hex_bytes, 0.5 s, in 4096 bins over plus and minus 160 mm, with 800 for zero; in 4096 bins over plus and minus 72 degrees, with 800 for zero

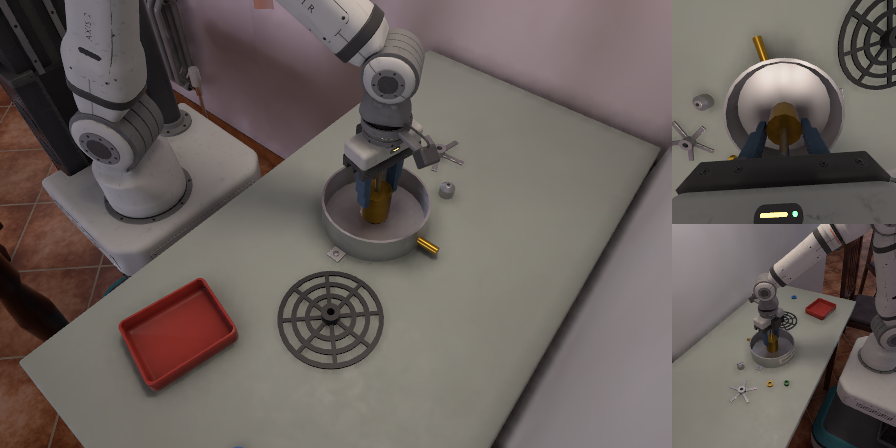R 72 534 488, 0 100 0, -80 0 -60, 48. Camera 604, 1 79 62, 100 -1 0

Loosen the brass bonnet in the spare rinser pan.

8017FC7FE80180158C6CD
